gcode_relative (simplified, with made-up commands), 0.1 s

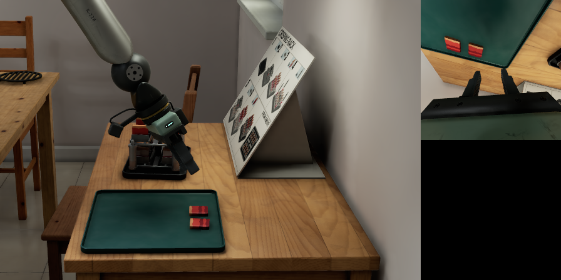R 633 -70 87, 51 -3 -86, -27 94 -19, 41. Base. Camera 600 -1338 564, 6 95 -31, 100 -5 2

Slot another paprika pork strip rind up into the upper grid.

G91 G1 X1.0 Y-9.8 Z-6.8 A2.0 B-2.6 C-2.3 S40.6
